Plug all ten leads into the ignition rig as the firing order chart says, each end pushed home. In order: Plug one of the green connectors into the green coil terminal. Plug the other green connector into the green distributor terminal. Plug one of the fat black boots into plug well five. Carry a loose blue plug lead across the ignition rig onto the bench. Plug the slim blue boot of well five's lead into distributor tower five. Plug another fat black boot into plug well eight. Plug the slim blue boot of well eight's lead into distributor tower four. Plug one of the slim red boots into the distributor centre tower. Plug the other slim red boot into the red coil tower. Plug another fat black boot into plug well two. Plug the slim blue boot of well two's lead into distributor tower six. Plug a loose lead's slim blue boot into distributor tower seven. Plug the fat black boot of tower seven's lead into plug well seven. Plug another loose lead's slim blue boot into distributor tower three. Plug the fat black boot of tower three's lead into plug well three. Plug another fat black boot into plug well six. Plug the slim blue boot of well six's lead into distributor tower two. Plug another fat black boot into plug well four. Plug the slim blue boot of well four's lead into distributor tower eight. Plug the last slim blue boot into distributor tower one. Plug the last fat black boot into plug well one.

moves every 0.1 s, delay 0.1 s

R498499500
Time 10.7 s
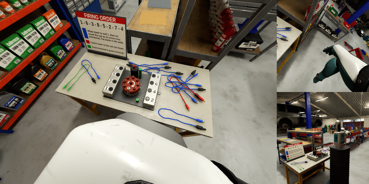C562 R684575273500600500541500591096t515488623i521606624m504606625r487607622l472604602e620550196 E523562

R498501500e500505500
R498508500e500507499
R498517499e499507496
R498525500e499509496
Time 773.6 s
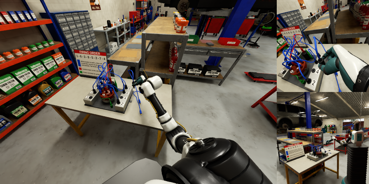C542 R492617400425563518524501597006t516533623i515564625m507545563r489543556l478542551e547623299 E470542

R463538513500510502500
R457533512500515502500
R454530512500517502500
R456532510500513501500
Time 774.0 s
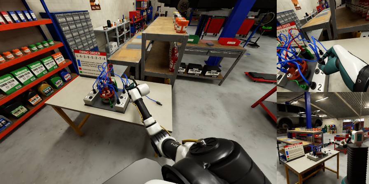C542 R476631407427561531541503591006t516533623i515564625m507545563r489543556l478542551e523625295 E470542

R461535509501508501500
R473532506
R483525502
R493513499
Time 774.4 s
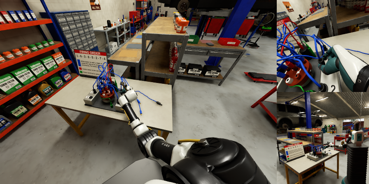C542 R465644411429560536547503588006t517533623i515564625m507545563r489543556l478542551e513623295 E470542

hold
R499499498
hold
hold
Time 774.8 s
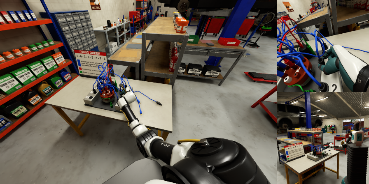C542 R464646411429560536547502588006t517533623i515564625m507545563r489543556l478542551e512622295 E470542

hold
hold
hold
hold
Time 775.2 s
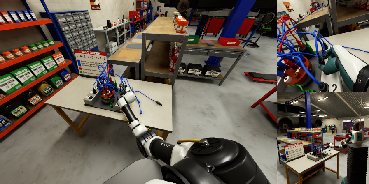C542 R464646411429560536547502588006t517533623i515564625m507545563r489543556l478542551e512622295 E470542

hold
R500501497505500499500
R500503496510500499500t503538480
R500506496508500499500
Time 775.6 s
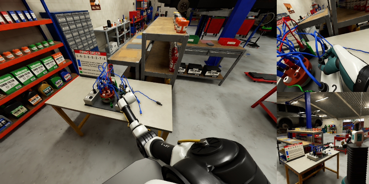C542 R464647410430559540547497588006t516533623i515564625m507545563r489543556l478542551e513624293 E470542

R499506497
R499506498
R499504499
R500503499
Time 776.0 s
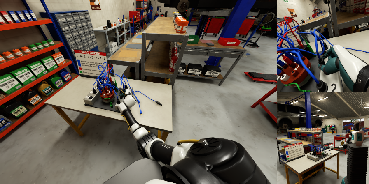C542 R464649410430558542547494588006t516533623i515563625m507545563r489543556l478542551e513624293 E470542

R501502499
hold
hold
hold
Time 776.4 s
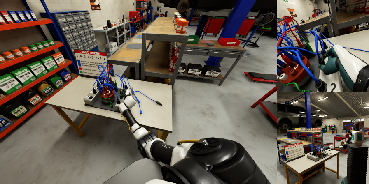C542 R464650410430558542547494588006t517533623i515563625m507545563r489543556l478542551e513624293 E470542

R499499500498500494500
R498499500495499489500
R497499500493499486500
R498500500493499485500
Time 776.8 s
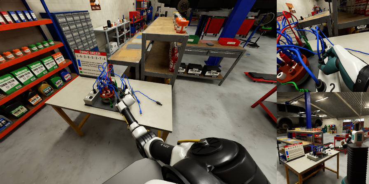C542 R464651410437568537546494589006t517533623i515563625m507545563r489543556l478542551e511622295 E470542

R498500500493499484500
R499501499493498485500
R500506498496497490500t500538480i509458474
R501511497499495495500
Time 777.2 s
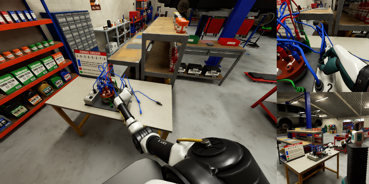C542 R464651411449581530542493590006t519533623i515563625m507545563r489543556l478542551e507618299 E470542

R502515497500493498500
R502517497500491499500
R502517497499490499500
R501520498499489498500t497537481
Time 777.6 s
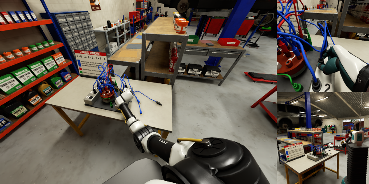C542 R464653411447581526531491594005t520534623i516564624m507545563r489543556l478542551e509619301 E470542

R501518498498489498500
R501511499498490499500t501539479i508458477
R501508499498493499500
R500505499
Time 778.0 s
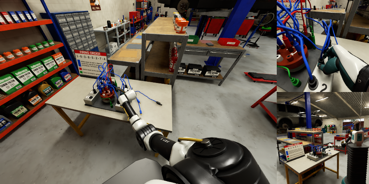C542 R464655411444581518519491598005t521534623i516564624m507545563r489543556l478542551e512619302 E470542

R499502499497499499500
R499499499
R499499499
R499499499
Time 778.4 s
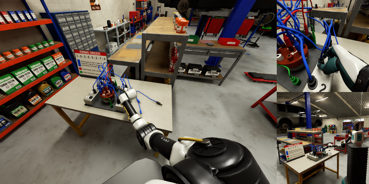C542 R464655410445582516518493598005t521534623i515564624m507545563r489543556l478542551e512618302 E470542

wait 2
R500497499
R500495499t499530486i506467485
R500496499t499511497i502488497
R500498499t500499500i500501500
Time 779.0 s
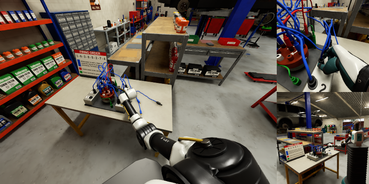C542 R464654410445582515518494598006t520534623i515564625m507545563r489543556l478542551e512618302 E470542

Rt500497500i500503500
Rt500496499i500505500
Rt497490500i500508500m500499505r500500503l501498504
R500497499t496491500i500507500m500499506r500499504l500499503
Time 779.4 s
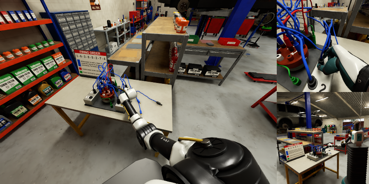C542 R464654410445582515518494598012t521530623i515568625m507545563r489543556l478542551e512618302 E470542

R504490497t496494501i500502500m500500506r500498507l501498506
R510480496t497498501m499500506
R516469495m499500505r500500503l500499502
R519461494m500499504r500500502l500500502
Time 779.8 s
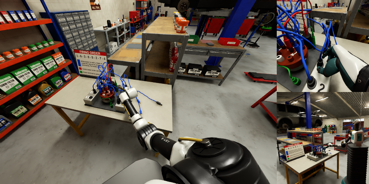C542 R467650410445582516518493598021t516522624i515572625m506544571r490541563l478539557e515620301 E470542

R519457493m500500502r500500502
R518458493l501499502
R514466494r500500502l501500501
R510476496500500499500r500499501l501500501
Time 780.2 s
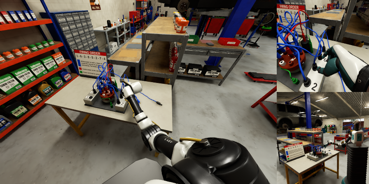C542 R475634407445582516518493598021t516522625i515572625m506544574r490541565l478539559e520621302 E470542

R504487497
R501494498
hold
R500498499
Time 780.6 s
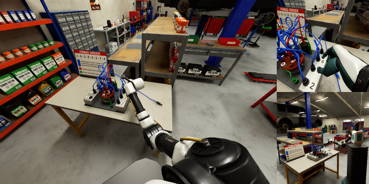C542 R477629407445582516518493598021t516522625i515572625m506544574r490540566l479539559e521620302 E470542

hold
R503494498500498500500t499504499i500499500
R510486497500496499500t500512498i501491499m500500498r500501498l500500499
R521479496500492497500t500505499i500497500m500500501r501500500l500500501
R532477493500487495500t501511498i501489498m500500498r500500498l500500499
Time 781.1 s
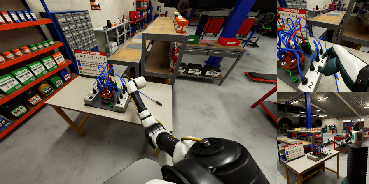C542 R481625406446583513513493599010t515530623i516567625m506544573r490540565l479539559e526620305 E470542

R540477490500483494500t499493501i499503501m500500502r500500501l500500501
R543477489499482493500m500500501
R538478490499483494500
R527482492499487495500
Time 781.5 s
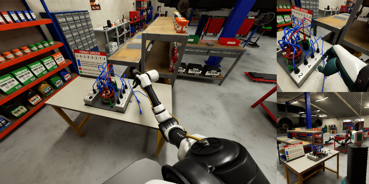C542 R497617402452588500489494599017t515524624i515569625m506543574r490540566l478539560e546615310 E470542

R516488494500492497500
hold
R501497498500499500500
hold
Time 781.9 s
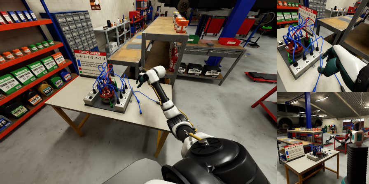C542 R501615400455589497481494598018t514523624i515570626m506543574r490540566l478539560e552613312 E470542

hold
Ri500501500
Rt501497501i500506501
Rt500486502i499517502
Rt500474501i499528500
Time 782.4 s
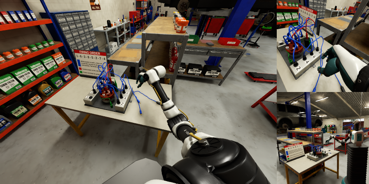C542 R501614400454589496481494598022t515521625i515573626m506543574r490540566l478539560e552613312 E470542

Rt500470498i500528497
Rt501478496i501519496
Rt501489497
hold
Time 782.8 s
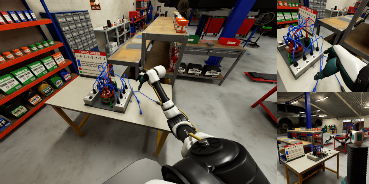C542 R501614400454589496481494598067t515491624i515602625m506543574r490540566l478539560e552613312 E470542

Rt500498500
hold
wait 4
B499499503
B497495512
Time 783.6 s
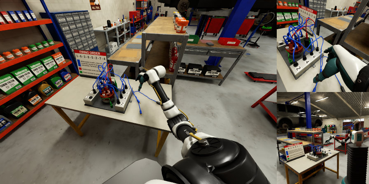C542 R501614400454589496481494598071t515488623i515604624m506543574r490540566l478539560e552613312 E470542

B494489523
B492483535
B490478545
B487474555
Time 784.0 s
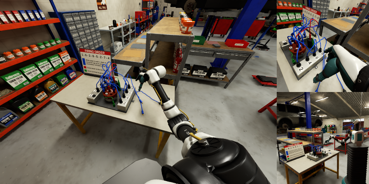C542 R502614401455589497481494598071t515488623i515604624m506543574r490540566l478539560e554613313 E470542

B485470563
B484466570
B484464575
B483462578
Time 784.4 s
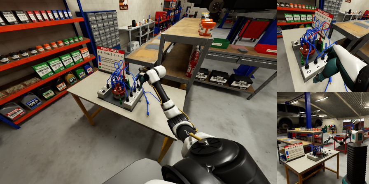C542 R502614401454589496481494598071t515488623i515604624m506543574r490540566l478539560e553613314 E470542

B483462578
B483462578
B483463577
B484466572
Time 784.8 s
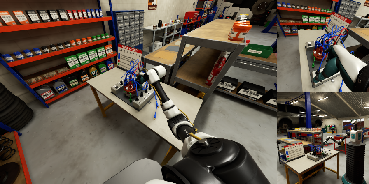C542 R501614401454589496481494598071t515488623i515604624m506543574r490540566l478539560e552613314 E470542

B486469566
B487472559
B488476550
B491481540
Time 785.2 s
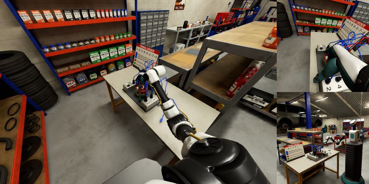C542 R501614400454589496481494598071t515488623i515604624m506543574r490540566l478539560e551613313 E470542

B493486530
B496492517
hold
hold
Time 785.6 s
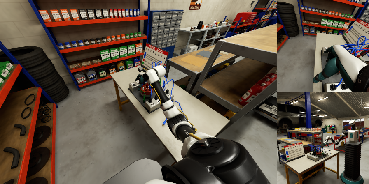C542 R501614400454589496481494598071t515488623i515604624m506543574r490540566l478539560e551613312 E470542

hold
hold
hold
hold
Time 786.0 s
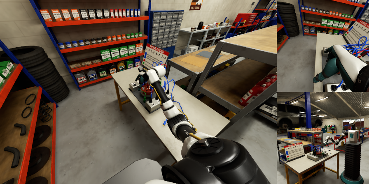C542 R501614400455589496481494598071t515488623i515604624m506543574r490540566l478539560e553613312 E470542

hold
hold
hold
hold
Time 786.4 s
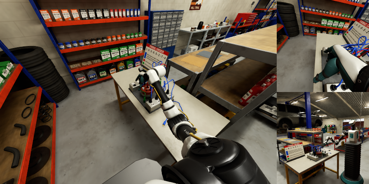C542 R501615400454589496481494598071t515488623i515604624m506543574r490540566l478539560e552613312 E470542

hold
hold
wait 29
R509496498500496499500t500507501i500497501
R521494497500492498500t500516501i500488501
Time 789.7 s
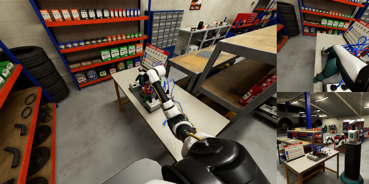C542 R502614400454589496481494598071t515488623i515604624m506543574r490540566l478539560e554612312 E470542

R535497495500486497500t500516499i500488501
R544502493500482496500t500513494i500489497
R549504491500480496500t500511488i500490489
R550503491500480497500t500511484i500488482
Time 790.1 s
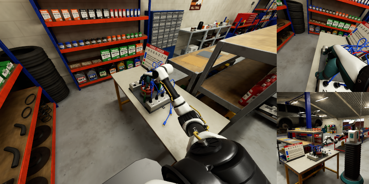C542 R517615398461591487461496592044t516507621i515589624m506543574r490540566l478539560e574602312 E470542

R549503491501480497500t501511488i501490486
R548503491501480497500t501511493i501490492
R549505489500480497500t500502499i500499501
R552508487500480497500t501511497i502489496m500500498r500500498l501500498
